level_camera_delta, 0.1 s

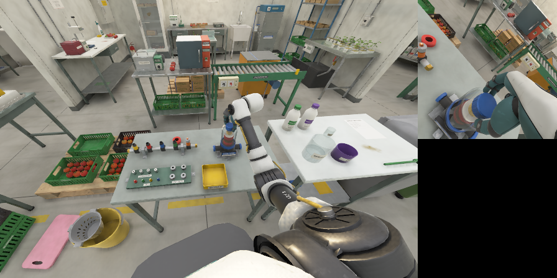R 115 500 579, 0 100 0, -40 0 92, 53, tips 15 13 124, 24 81 126, 6 81 125, -10 41 64, -22 40 58. Base. Head -22 46. Camera 685, 0 72 69, 100 0 0

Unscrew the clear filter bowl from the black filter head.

R500500501500558499500t500499500i500500500m500500500r500500501l501500501 B500500500
